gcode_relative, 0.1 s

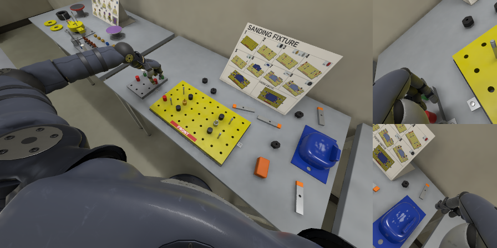R 361 -469 319, 0 0 -100, 100 -8 0, 96, tips 15 -12 123, 21 106 124, 4 106 125, -13 107 122, -28 104 102. L 563 367 88, 0 0 -100, -95 30 0, 18, tips 15 -24 125, 15 -70 125, 6 -43 74, -10 -40 66, -21 -39 60. Base. Head 21 61. Camera 111 23 579, 45 17 -88, 36 -93 0

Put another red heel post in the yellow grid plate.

T2 G91 G1 X6.4 Y7.3 Z-2.4 A0.0 B0.0 C6.1 S17.8
